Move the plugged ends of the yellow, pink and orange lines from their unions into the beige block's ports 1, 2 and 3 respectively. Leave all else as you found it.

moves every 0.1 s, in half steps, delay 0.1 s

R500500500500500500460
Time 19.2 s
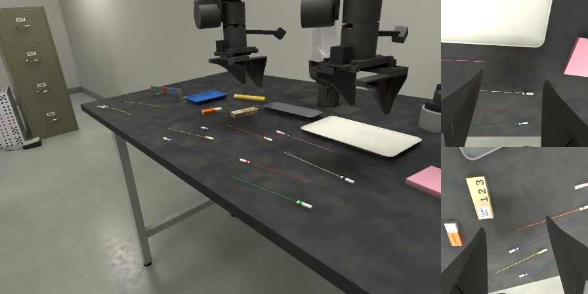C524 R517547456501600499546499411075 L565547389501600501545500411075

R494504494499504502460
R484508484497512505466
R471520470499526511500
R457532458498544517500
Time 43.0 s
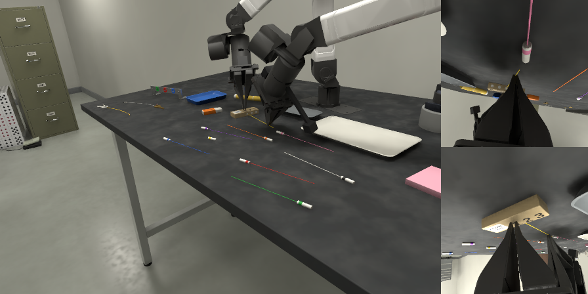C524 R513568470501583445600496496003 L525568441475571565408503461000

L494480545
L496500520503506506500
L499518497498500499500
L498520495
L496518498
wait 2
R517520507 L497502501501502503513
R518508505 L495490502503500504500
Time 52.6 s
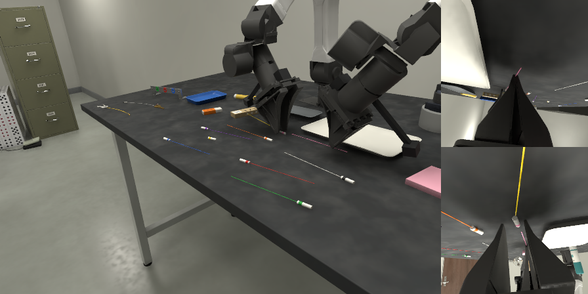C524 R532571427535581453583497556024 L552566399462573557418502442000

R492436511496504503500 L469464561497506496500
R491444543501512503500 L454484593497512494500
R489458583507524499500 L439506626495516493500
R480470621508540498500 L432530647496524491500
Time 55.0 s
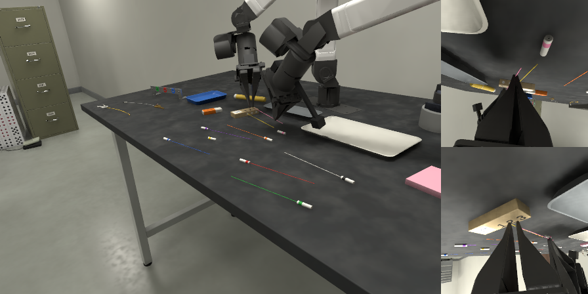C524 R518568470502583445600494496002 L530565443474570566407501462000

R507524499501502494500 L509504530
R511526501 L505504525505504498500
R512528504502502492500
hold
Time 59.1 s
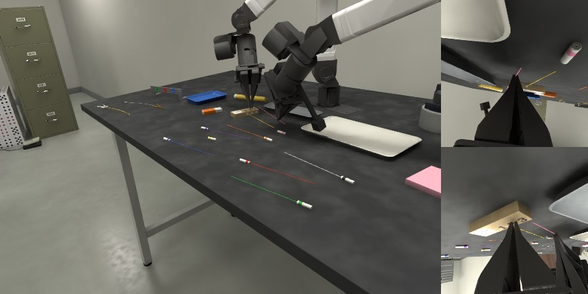C524 R518568470502583445600494495002 L532566445476568569407503465000

hold
L490488501501502507500
L485494503502506513500
L481496506501510519500
L478496506502512522500
L479498505502512522500
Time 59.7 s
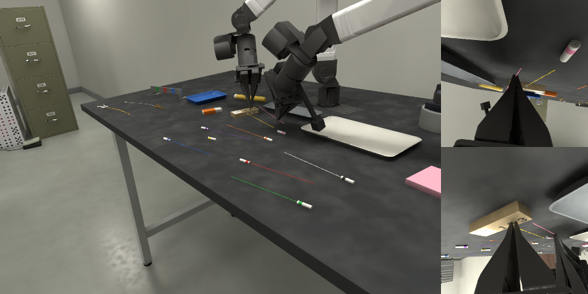C524 R518568470502583445600494495002 L531566445475567570406500466000

L483502502501510519500
hold
hold
hold
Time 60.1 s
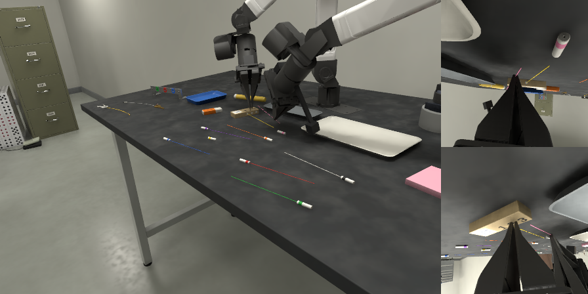C524 R518568470502583445600494495002 L530567446474566571405495470000

hold
L496498500
hold
L498498499501500503500
L504490497500496496500
L508482498502490488500
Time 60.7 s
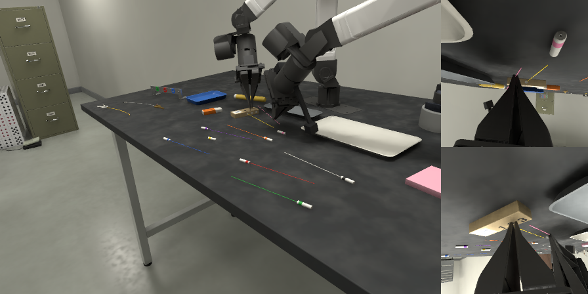C524 R518568470502583445600494495002 L529566446473565571405494470000

L512482495501488482500
L515482494500486479500
L512478495501486482500
L508480498
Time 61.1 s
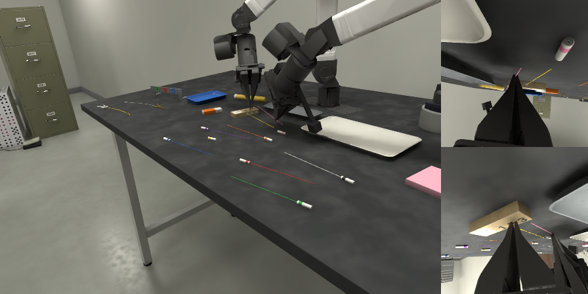C524 R518568470502583445600494495002 L531566445475567570406500467000

L506486497501492489500
hold
hold
hold
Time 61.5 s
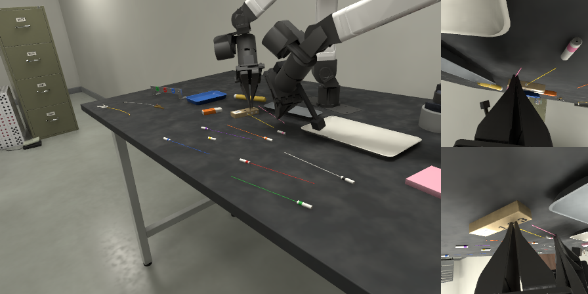C524 R518568470502583444600494495002 L532566445476568569407503464000

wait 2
L493488496498500504500
L490490493494502506500
L490492490493502508500
L488492489493502510500
L488492489
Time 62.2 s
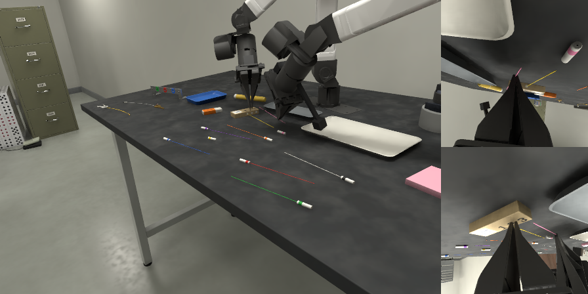C524 R518568470502583444600494495002 L532566445476569569407503465000

hold
hold
hold
L492490493497500505500
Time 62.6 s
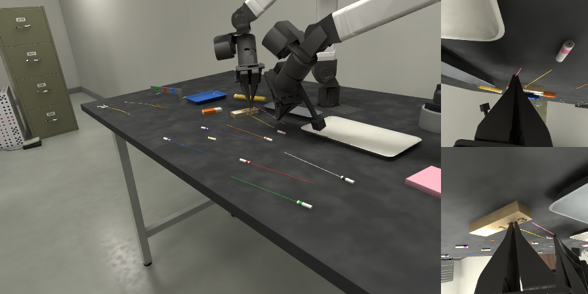C524 R518568470502583444600494495002 L532566444475569568406501465000

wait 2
L494490503504500505500
L494492511510500503500
L492492514512500504500
L493494517513500505500
L496496516
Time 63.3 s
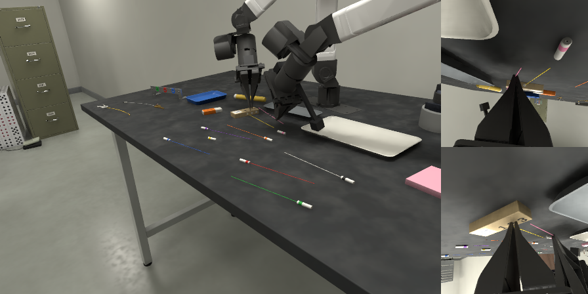C524 R518568470502583444600494495002 L531566445474568569406500465000

hold
hold
L498492508
hold
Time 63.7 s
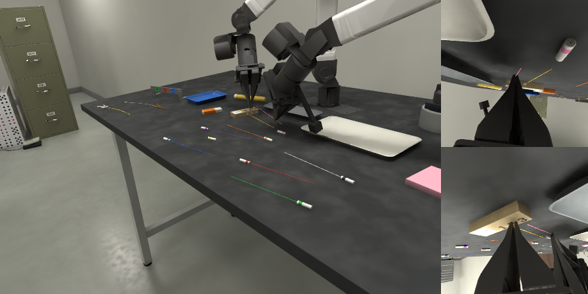C524 R518568470502583444600494495002 L530566446473566570406499465000

hold
L503496504505500498500
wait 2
L505490498502498496500
L507482495499496493500
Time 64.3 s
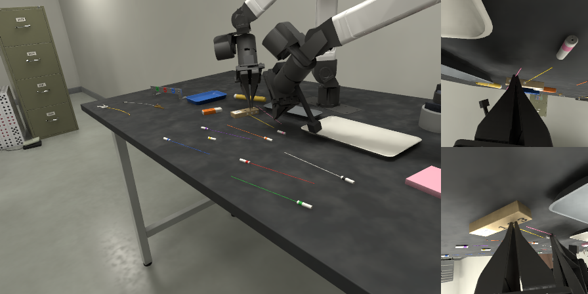C524 R518568470502583444600494495002 L530566446473565571406499465000

L508482493499494490500
L512482491497494489500
L509480491497494489500
L505478496
hold
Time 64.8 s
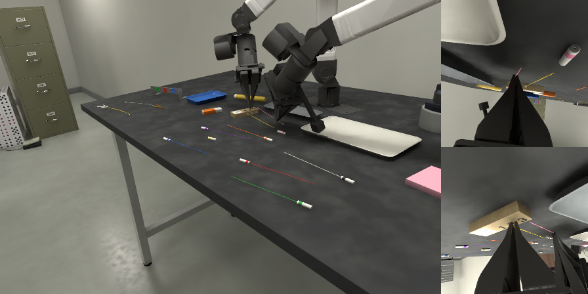C524 R518568470502583444600494495002 L532567445475568569407503464000

hold
L499484497
hold
hold
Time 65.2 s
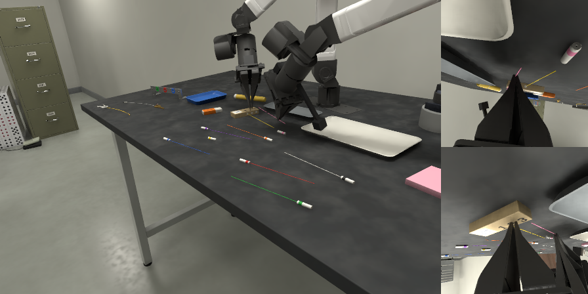C524 R518568470502583444600494495002 L532566445476568569407504463000

L491484500500504509500
L487486500499510515500
R512528502505500491500 L483492502498512520500
L479498505500512521500
L478500506503508520500
R513528505 L480500507
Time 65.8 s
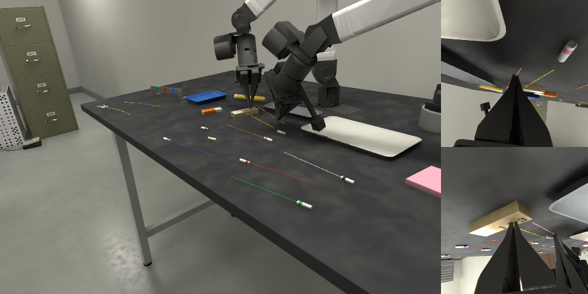C524 R518568470502583444600494495002 L531566445475568569406500467000

hold
L492504502502502508500
hold
hold
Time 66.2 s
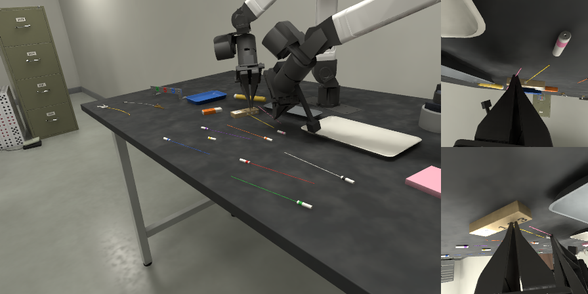C524 R518568470502583444600494495002 L530566446473566571405496468000

L496504498
hold
L496498500
L497490496498498499500
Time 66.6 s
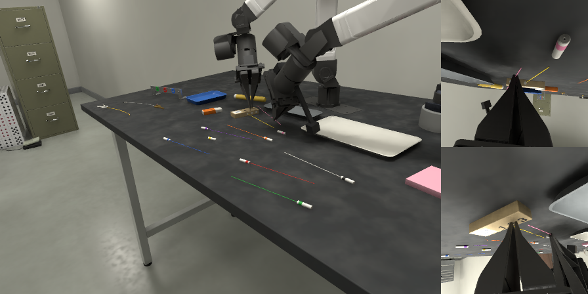C524 R518568470502583444600494495002 L530567446473565571405496468000

L501482494496494495500
L503480490495492493500
L504480488493490492500
L501480489495490493500
L501484489
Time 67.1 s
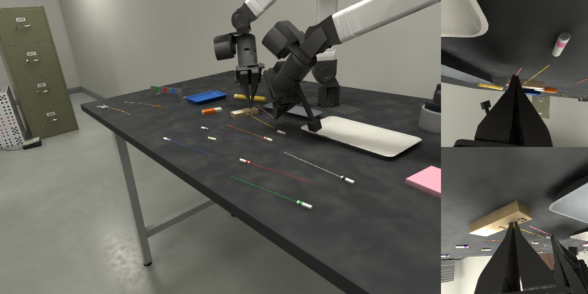C524 R518568470502583444600494495002 L530565445474567569406498466000

hold
hold
L497486496498496499500
hold
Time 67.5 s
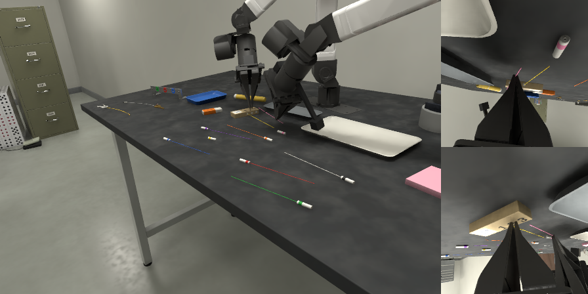C524 R518568470502583444600494495002 L531566444474569568406499465000

hold
hold
L490490501503498504500
L488496505505500507500
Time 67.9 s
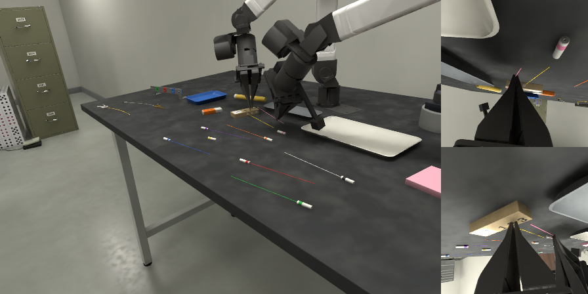C524 R518568470502583444600494495002 L531566444474569567406500465000

L488498509507502508500
L490500515510504507500
hold
L496504512509504505500
hold
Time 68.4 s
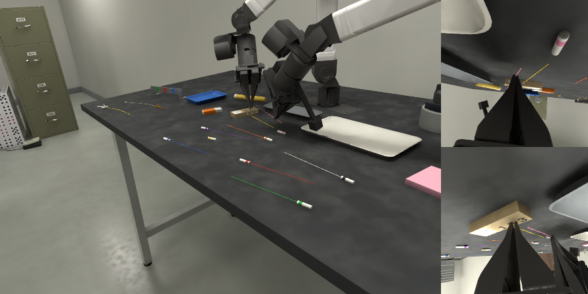C524 R518568470502583444600494495002 L530566445473567569406498465000

L501504507
hold
hold
hold
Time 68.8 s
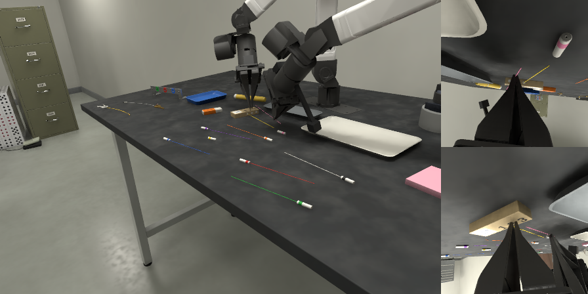C524 R518568470502583444600494495002 L530566446472566570406497466000

hold
L505492498500498496500
L507484495499496493500
L508484493499494490500
L512484491498494487500
hold
